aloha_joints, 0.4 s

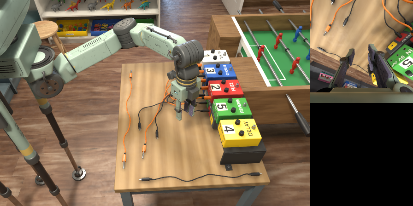R joints -30 103 74 91 -103 -103 -6, 731 -164 160, 3 -4 -100, 85 53 0, 36. Torso joints 612. Base. Camera 583 -745 843, 5 68 -73, 100 -8 0
[-0.518, 1.797, 1.288, 1.581, -1.801, -1.792, -0.110, 0.30, 0.612, 0.000, 0.000, 0.000]

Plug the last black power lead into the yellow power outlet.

[-0.446, 1.826, 1.305, 1.638, -1.867, -1.763, 0.252, 0.30, 0.613, 0.000, 0.000, 0.000]
